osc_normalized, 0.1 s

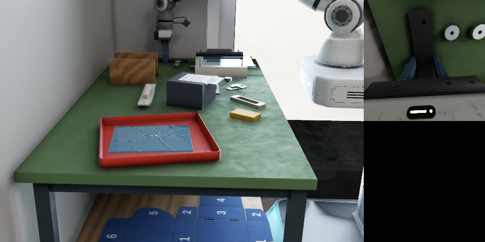R 682 -283 14, -1 1 -100, -6 100 1, 36. Base. Camera 435 1506 402, 9 -93 -34, -99 -10 0

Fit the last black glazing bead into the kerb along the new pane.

[-0.003, 0.006, 0.066, 0.000, 0.000, 0.000, 0.43, 0.000, 0.000, 0.000]
